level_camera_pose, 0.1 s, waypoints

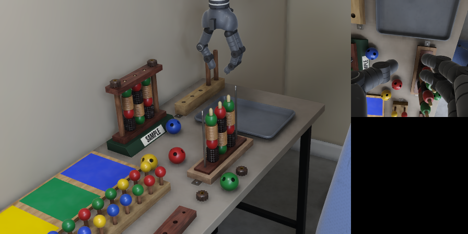R 98 592 1475, 0 100 -1, 85 0 -53, 38, tips 0 -31 177, 15 29 178, -15 30 178. Base. Camera 840, -3 46 89, 100 7 0
R525648619500600499585500447038t500500500i500500500m500500500 B500500500

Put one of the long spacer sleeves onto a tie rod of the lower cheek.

R523650638499600500586501449037t500501500i500499500m500500501 B499501500
